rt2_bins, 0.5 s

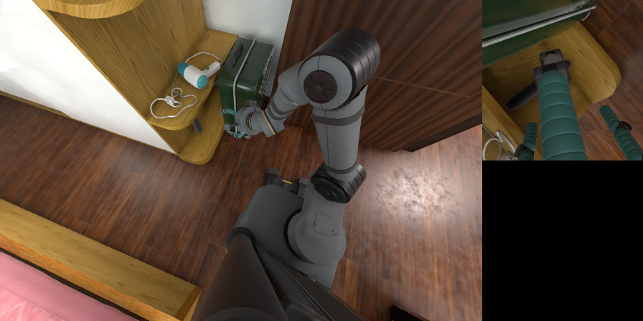R 357 444 420, 27 63 -73, 14 -77 -62, 105. Base. Camera -11 195 1041, 32 18 -93, 49 -87 0

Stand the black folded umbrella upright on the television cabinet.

0 119 164 77 195 103 131 46 128 128 128
